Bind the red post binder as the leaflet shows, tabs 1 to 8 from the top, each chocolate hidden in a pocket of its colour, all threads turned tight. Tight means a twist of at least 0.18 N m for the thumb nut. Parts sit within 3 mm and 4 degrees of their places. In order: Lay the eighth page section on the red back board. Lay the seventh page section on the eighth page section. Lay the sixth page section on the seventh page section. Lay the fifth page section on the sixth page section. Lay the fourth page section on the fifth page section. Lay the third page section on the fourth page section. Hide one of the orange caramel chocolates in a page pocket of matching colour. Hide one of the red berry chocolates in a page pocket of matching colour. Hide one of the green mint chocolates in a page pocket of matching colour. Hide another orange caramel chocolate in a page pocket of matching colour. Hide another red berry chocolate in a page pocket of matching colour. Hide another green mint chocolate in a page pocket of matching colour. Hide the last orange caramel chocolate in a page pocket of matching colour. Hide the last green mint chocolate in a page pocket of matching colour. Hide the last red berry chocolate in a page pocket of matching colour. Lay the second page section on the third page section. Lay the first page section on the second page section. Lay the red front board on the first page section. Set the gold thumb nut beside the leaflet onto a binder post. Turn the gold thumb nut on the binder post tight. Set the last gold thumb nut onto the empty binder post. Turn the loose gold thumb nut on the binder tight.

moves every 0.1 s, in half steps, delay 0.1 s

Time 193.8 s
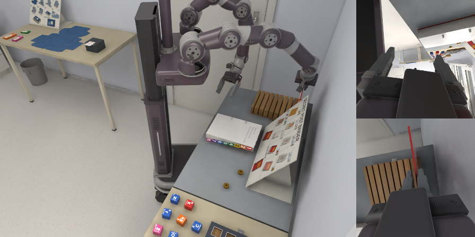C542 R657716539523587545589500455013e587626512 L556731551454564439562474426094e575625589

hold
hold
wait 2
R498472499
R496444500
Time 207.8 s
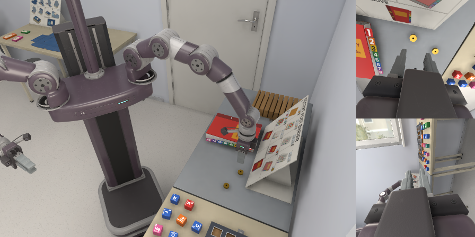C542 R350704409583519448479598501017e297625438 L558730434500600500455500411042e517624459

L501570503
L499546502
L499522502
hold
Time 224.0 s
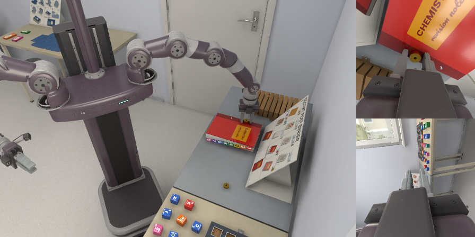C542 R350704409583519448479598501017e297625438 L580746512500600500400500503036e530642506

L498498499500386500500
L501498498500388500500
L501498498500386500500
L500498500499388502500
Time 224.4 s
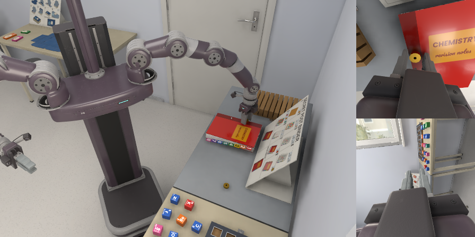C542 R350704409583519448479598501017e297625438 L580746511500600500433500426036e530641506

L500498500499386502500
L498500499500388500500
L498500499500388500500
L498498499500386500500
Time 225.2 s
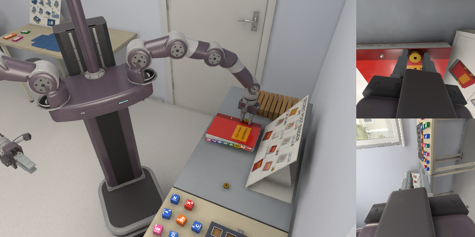C542 R350704409583519448479598501017e297625438 L580746511500600500584500445036e530641506

L498498499500386500500
L500498500500388500500
L500498500500388500500
L500498500499386502500
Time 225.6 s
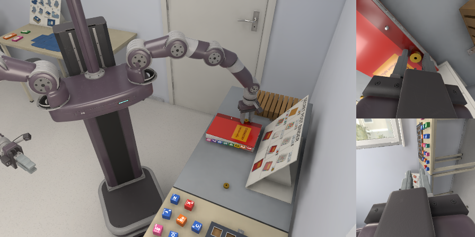C542 R350704409583519448479598501017e297625438 L580746511500600500596500528036e530641506

L498500499499386502500
L498500499500388500500
L500498500500396500500
L500498500500434500500
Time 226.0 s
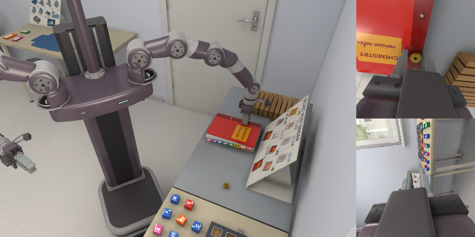C542 R350704409583519448479598501017e297625438 L580746511500600500541500591036e530641506

hold
hold
hold
L498498499500548500481
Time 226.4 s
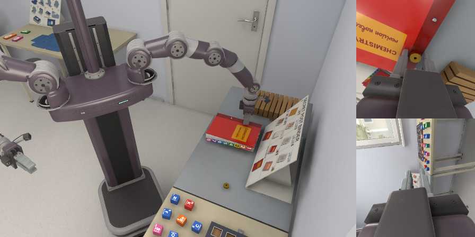C542 R350704409583519448479598501017e297625438 L580746511500600500523500597036e530641506

L498498499501596498500
L498500499501612498500
L500500500500612500500
L500498500500612500500
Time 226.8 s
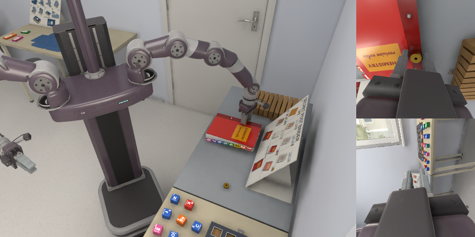C542 R350704409583519448479598501017e297625438 L580746511501600500579499561025e530641506

L500498500500614500500
L500498500500612500500
L500498500500612500500
L500498500500614500500
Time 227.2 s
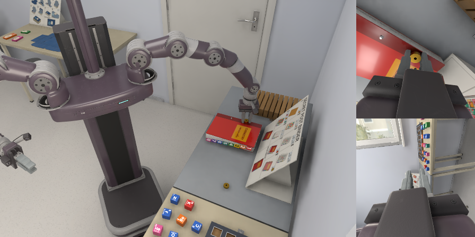C542 R350704409583519448479598501017e297625438 L580746511500600500600500490025e530641506

L498498499500612500500
L498498499501612498500
L498498499501612498500
L498498499500614500500
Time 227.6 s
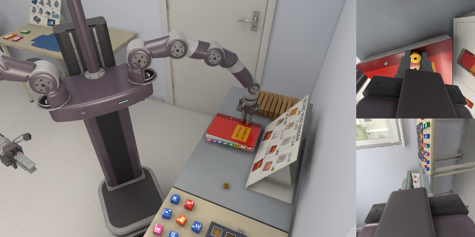C542 R350704409583519448479598501017e297625438 L580746511500600500548500412025e530641506

L498498499500614500500
L498498499500612500500
L498498499500614500500
L497498501500612500500
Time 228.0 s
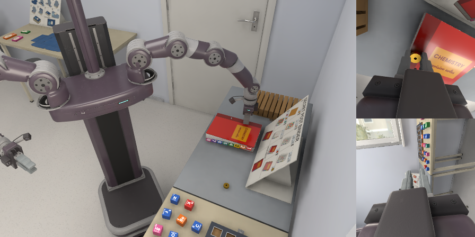C542 R350704409583519448479598501017e297625438 L580746511500600500464500407025e530641506

L499498502501614498500
L499498502501612498500
L499498502501612498500
L499498502501614498500
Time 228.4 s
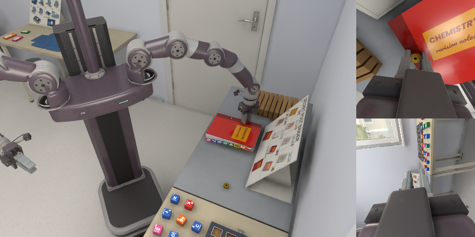C542 R350704409583519448479598501017e297625438 L580746511500600500406500466025e530642506

L500498500501614498500
L500498500501612498500
L500498500501612498500
L500498500501614498500
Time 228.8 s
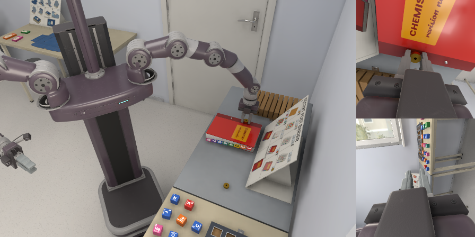C542 R350704409583519448479598501017e297625438 L580746511499600500408500540025e530642506

L500498500499606497500
L500498500499566497500
hold
L500498500500504500500
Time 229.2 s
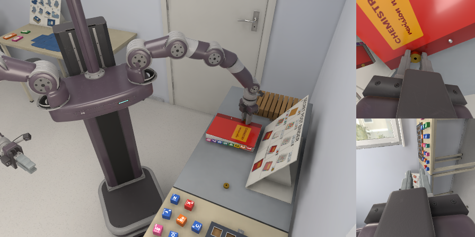C542 R350704409583519448479598501017e297625438 L580746511500600500458500591025e530642506

hold
hold
L500498500500452500511
L500498500500402500500
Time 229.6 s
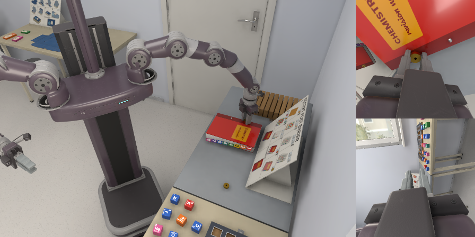C542 R350704409583519448479598501017e297625438 L580746511500600500454500589025e530642506

L500498500500388500500
L498500499500386500500
L498500499500388500500
L500498500499388502500
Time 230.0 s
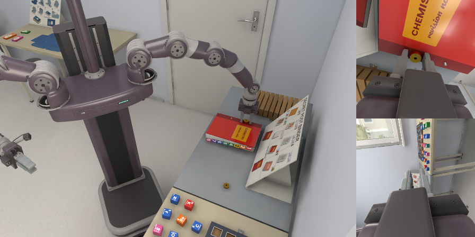C542 R350704409583519448479598501017e297625438 L580746511500600500403500524036e530641506

L500498500499388502500
L498498499500386500500
L498498499500388500500
L498498499500386500500
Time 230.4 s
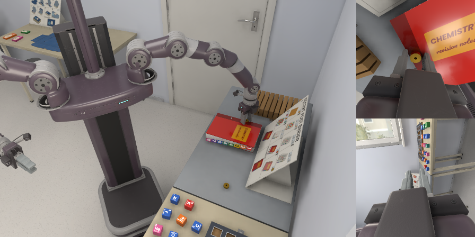C542 R350704409583519448479598501017e297625438 L580746511500600500419500441036e530641506

L500498500500388500500
L500498500500386500500
L500498500499388502500
L498500499497388501500
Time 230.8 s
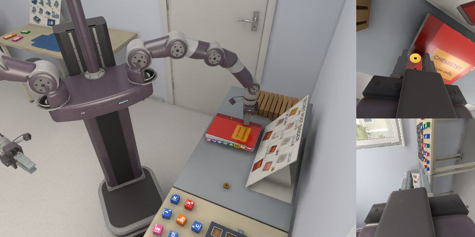C542 R350704409583519448479598501017e297625438 L580746511500600500492500400036e530641506

L497500501500386500500
L499498502500388500500
L500498500500388500500
L498498499500386500500
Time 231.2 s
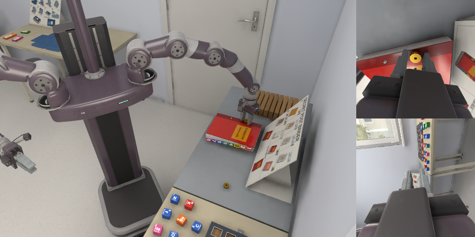C542 R350704409583519448479598501017e297625438 L580746512500600500570500429036e530641506

L499498497500386500500
L500498500500386500500
L500498500500388500500
L498498499500388500500
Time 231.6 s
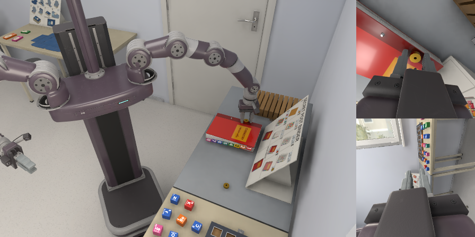C542 R350704409583519448479598501017e297625438 L580746511500600500600500508036e530641506

L498498499500386500500
L500498500498386499500
L500498500500386500500
L500498500500396500500
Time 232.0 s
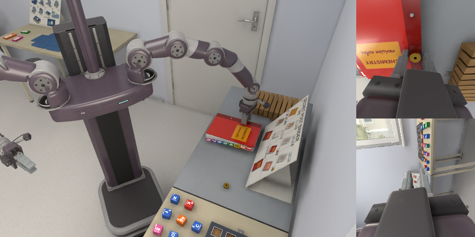C542 R350704409583519448479598501017e297625438 L580746511500600500558500581036e530641506

L500500500500436500500
hold
L498498499500496500500
hold
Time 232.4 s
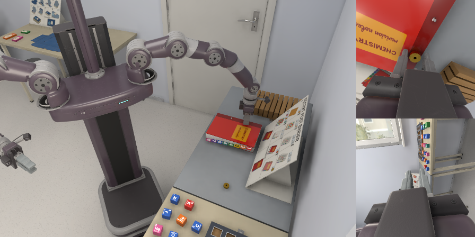C542 R350704409583519448479598501017e297625438 L580746511500600500523500597036e530641506

hold
L500498500500550500481
L500500500500598500500
L500500500501612498500
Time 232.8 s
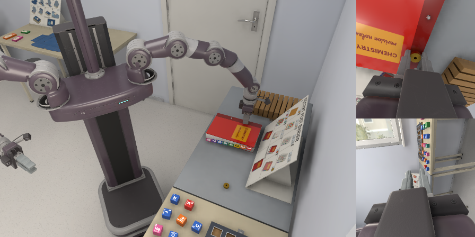C542 R350704409583519448479598501017e297625438 L580746511500600500546500589025e530641506

L500500500501612498500
L500500500500612500500
L500500500500612500500
L500500500500612500500
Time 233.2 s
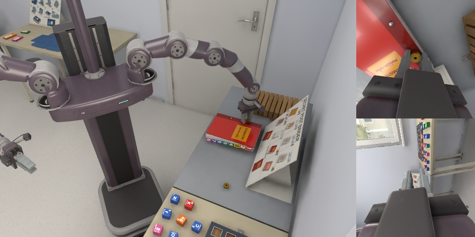C542 R350704409583519448479598501017e297625438 L580746511500600500597500523025e530641506

L500500500501614498500
L500500500501614498500
L500500500500614500500
L498500499500614500500
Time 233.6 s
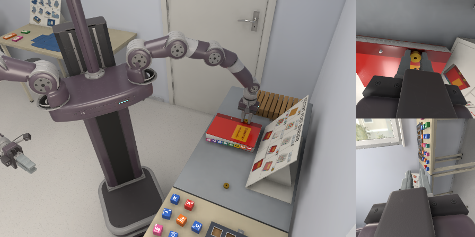C542 R350704409583519448479598501017e297625438 L580746511500600500580500440025e530641506

L498500499501612498500
L498500499501614498500
L498500499500614500500
L498500499500612500500
